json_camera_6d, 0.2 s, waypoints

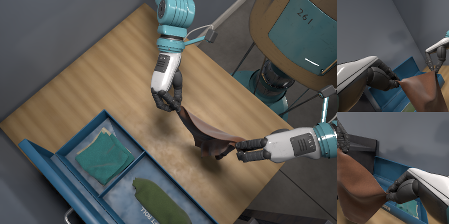R 17 -13 697, 28 71 65, -61 65 -45, 0, tips 14 39 125, 23 47 125, 5 47 125. L 155 75 583, -58 19 79, 77 -19 61, 0, tips 13 -41 125, 22 -50 126, 4 -50 126. Base. Camera 1773, 1 -29 -96
{"right": {"position": [0.017, -0.013, 0.697], "rotation": [0.738, 0.272, -0.617, -0.615, 0.649, -0.449], "gripper": 0.000, "thumb": [0.014, 0.039, 0.125], "index": [0.023, 0.047, 0.125], "middle": [0.005, 0.047, 0.125]}, "left": {"position": [0.155, 0.075, 0.583], "rotation": [-0.265, -0.963, 0.043, 0.774, -0.186, 0.605], "gripper": 0.000, "thumb": [0.013, -0.041, 0.125], "index": [0.022, -0.050, 0.126], "middle": [0.004, -0.050, 0.126]}, "base": [0.000, 0.000, 0.000]}

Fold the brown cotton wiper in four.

{"right": {"position": [0.010, -0.010, 0.685], "rotation": [0.766, 0.346, -0.542, -0.619, 0.625, -0.476], "gripper": 0.000, "thumb": [0.017, 0.058, 0.117], "index": [0.020, 0.037, 0.121], "middle": [0.005, 0.043, 0.122]}, "left": {"position": [0.153, 0.087, 0.589], "rotation": [-0.286, -0.957, 0.048, 0.771, -0.200, 0.605], "gripper": 0.000, "thumb": [0.017, -0.059, 0.118], "index": [0.020, -0.037, 0.120], "middle": [0.005, -0.044, 0.122]}, "base": [0.000, 0.000, 0.000]}
